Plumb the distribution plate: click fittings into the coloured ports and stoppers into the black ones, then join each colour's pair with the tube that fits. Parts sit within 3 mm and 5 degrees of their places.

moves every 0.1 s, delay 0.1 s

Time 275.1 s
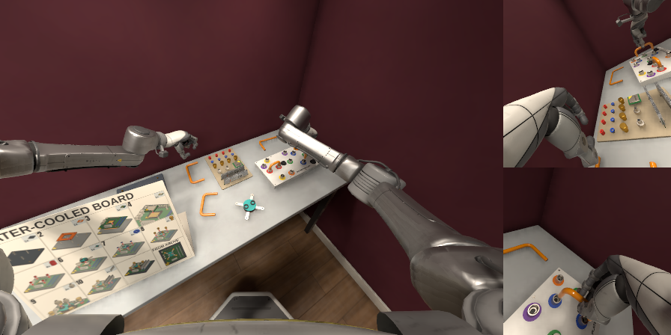C547 R564636413497600501584501555007t516537634i526561635m507559635r489546560e586593319 L431628396518596521447528420012t516469622i518429623m507453580r489457571e365550299

Rt497515495
Rt497515495
R501500499499499501500t497515495
R501502499499499503500t497515495
R502504500499499503500t497515495
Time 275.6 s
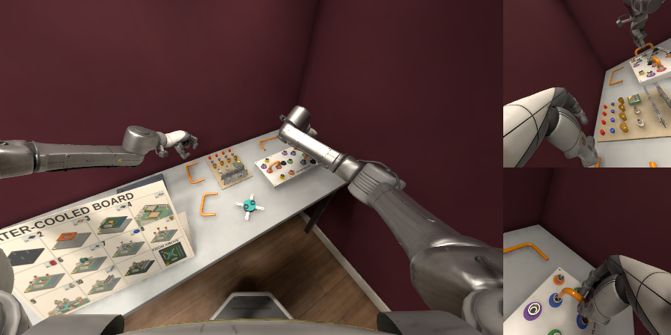C547 R564637413496600500583503555007t516537634i526561635m507559635r489546560e586593319 L431628396518596521447528420012t516469622i518429623m507453580r489457571e365550299

R501506499t497515495
R501506498t497515495
R501505498t497515495
R501504499t497515495
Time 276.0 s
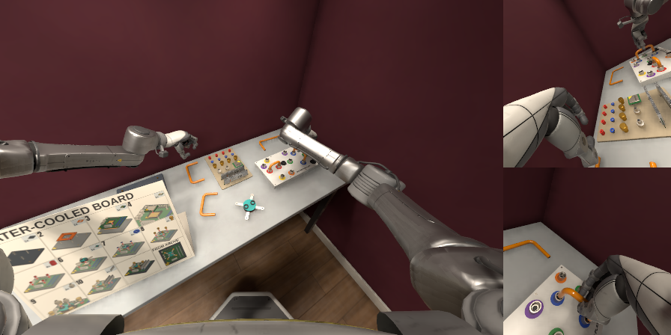C547 R564640413494600500583505556007t516537634i526561635m507559635r489546560e586594318 L431628396518596521447528420012t516469622i518429623m507453580r489457571e365550299

R500503499t497515495
R501503499t497515495
R501502499t497515495
R501501499t497515495
